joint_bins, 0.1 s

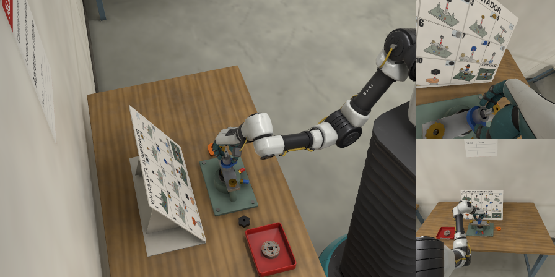R joints 23 6 89 -26 -91 52, 510 -364 148, -1 -2 -100, 51 -86 2, 31, tips 14 24 124, 24 70 125, 6 70 126, -10 42 57, -22 41 52. Torso joints 446. Base. Camera 1062 681 1562, -28 -61 -74, -88 48 -5

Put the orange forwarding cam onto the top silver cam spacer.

131 129 131 129 123 125 123 128 124 128 128 133 128 128 133 128 128 128 128 128 128 128 128 128 128 128
